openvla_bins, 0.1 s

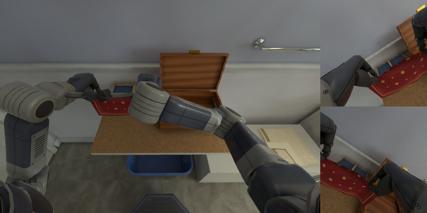R -60 -46 497, -10 34 94, 0 -94 34, 0, tips 15 33 125, 17 47 124, 6 45 63, -10 43 56, -22 42 51. L -229 -47 497, 10 33 94, 1 94 -34, 0, tips 14 -36 126, 17 -49 125, 6 -45 63, -10 -43 56, -22 -42 51. Base. Head 0 50. Camera 597, 0 -64 -77

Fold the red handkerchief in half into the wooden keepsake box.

147 127 130 128 128 128 0 128 128 128 128 128 128 128 128 128 128 128 128 128 128 128 147 126 130 128 128 128 0 128 128 128 128 128 128 128 128 128 128 128 128 128 128 128 128 128 128 128 128
